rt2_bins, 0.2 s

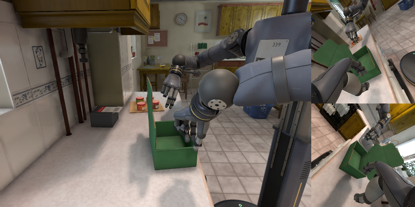R 437 -187 1041, 33 0 -94, 32 94 11, 68, tips 15 6 124, 24 88 125, 6 89 125, -10 41 66, -21 39 59. L 476 149 1041, 0 -10 -99, 4 99 -10, 24, tips 15 -28 124, 24 -66 126, 6 -66 125, -10 -40 67, -22 -39 59. Base. Camera 680 547 1305, -22 -92 -32, -97 24 -1

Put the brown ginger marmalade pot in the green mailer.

0 124 104 128 128 128 101 75 128 128 128 128 128 128 128 128 128 128 128 128 128 128 128 128 128 128 128 128 128 192 128 128 128 128 128 128 128 128 128 128 128 128 128 128 128 128 128 128
